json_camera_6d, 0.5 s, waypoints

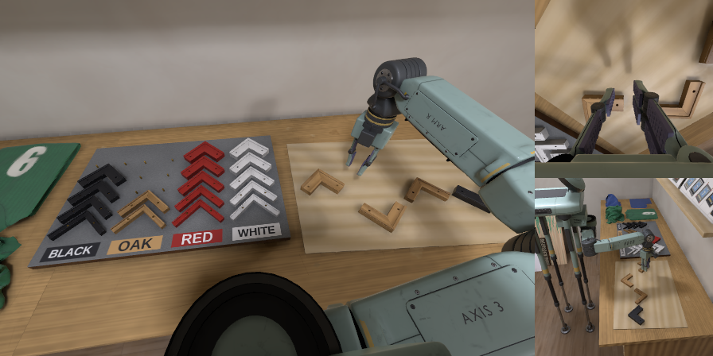R 259 -42 610, -1 64 77, 76 51 -41, 29. Base. Head -8 50. Camera 526, 0 -64 -77
{"arm": {"position": [0.259, -0.042, 0.610], "rotation": [0.654, -0.578, 0.488, 0.757, 0.507, -0.413], "gripper": 0.029}, "base": [0.000, 0.000, 0.000], "head": [-0.141, 0.872]}

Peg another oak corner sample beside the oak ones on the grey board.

{"arm": {"position": [0.430, 0.011, 0.592], "rotation": [0.669, -0.566, 0.482, 0.744, 0.514, -0.427], "gripper": 0.029}, "base": [0.000, 0.000, 0.000], "head": [-0.139, 0.871]}
